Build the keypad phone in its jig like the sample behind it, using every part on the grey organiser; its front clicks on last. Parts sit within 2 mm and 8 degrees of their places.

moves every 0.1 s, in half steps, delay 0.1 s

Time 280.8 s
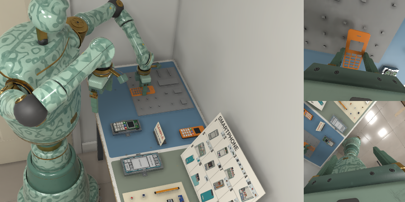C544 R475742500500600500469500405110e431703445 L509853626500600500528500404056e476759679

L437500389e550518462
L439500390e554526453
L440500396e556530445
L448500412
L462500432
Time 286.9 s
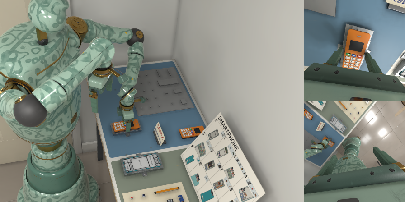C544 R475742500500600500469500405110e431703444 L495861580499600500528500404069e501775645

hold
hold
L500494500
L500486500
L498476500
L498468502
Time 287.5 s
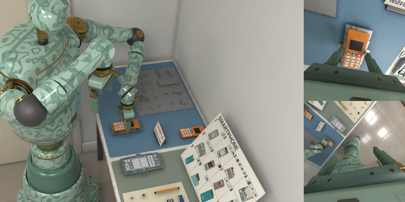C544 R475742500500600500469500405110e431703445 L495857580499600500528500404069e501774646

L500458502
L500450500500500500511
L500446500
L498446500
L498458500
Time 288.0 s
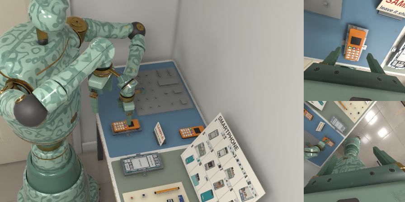C544 R475742500500600500469500405110e431703444 L495845580500600500528500404080e502766648

L500476500
L500488500
hold
hold
hold
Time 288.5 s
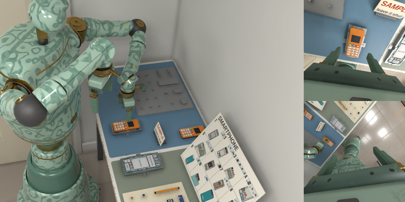C544 R475742500500600500469500405110e431703444 L495841580499600500528500404080e502765649

hold
hold
hold
hold
hold
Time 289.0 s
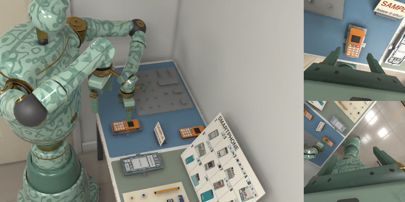C544 R475742500500600500469500405110e431703444 L495841580499600500528500404080e502765649

done
